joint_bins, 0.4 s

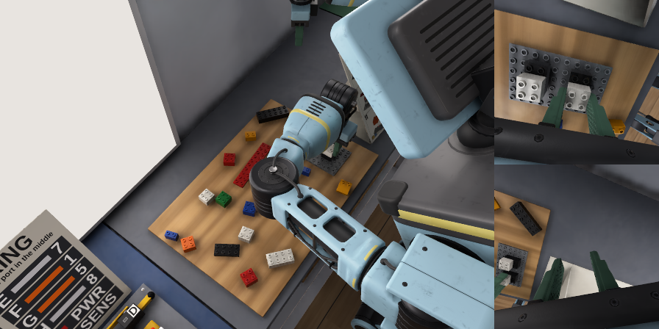R joints 122 31 -77 56 83 -101 -8, 662 -300 935, 0 0 -100, 53 -85 0, 41. L joints 112 -5 -95 83 -99 84 -2, 431 -117 778, 0 -1 -100, -100 1 0, 31. Torso joints 346. Base. Camera 153 535 1741, 37 -41 -83, -79 -61 -6

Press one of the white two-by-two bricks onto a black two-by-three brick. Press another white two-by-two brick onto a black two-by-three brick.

128 128 128 129 128 128 128 94 130 128 129 129 129 129 128 0 128 128 128 128
